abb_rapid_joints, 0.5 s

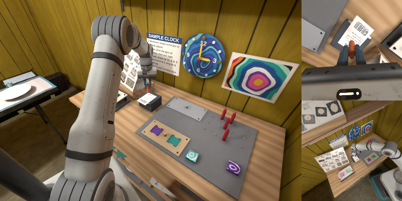R joints -41 43 79 0 58 -12, 544 412 169, 0 0 -100, -80 60 -1, 16. Torso joints 557. Camera 114 -206 660, 46 63 -63, 79 -61 -4
MoveAbsJ [-40.5,42.9,78.7,-0.4,58.4,-12.4], vmax, fine, tool0;
g_MoveTo 16.1;
Set_torso [556.9];

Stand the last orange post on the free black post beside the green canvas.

MoveAbsJ [-51.0,47.0,70.7,-0.2,62.2,-2.0], vmax, fine, tool0;
g_MoveTo 0.1;
